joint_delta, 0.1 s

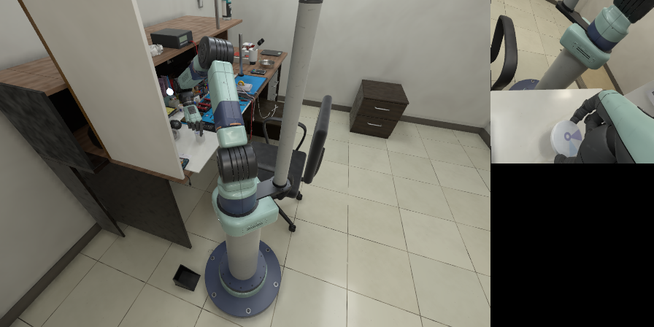R joints 100 48 21 79 -11 93 -169, 37 -471 59, 0 0 -100, -3 100 0, 30, tips 16 16 124, 15 76 125, 6 45 62, -10 43 56, -22 42 51. Camera 214 477 698, -31 -66 -68, -91 42 0

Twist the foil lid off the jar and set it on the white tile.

R500497500499501505499485t500518497i502482496m500500500r500500500l500500500
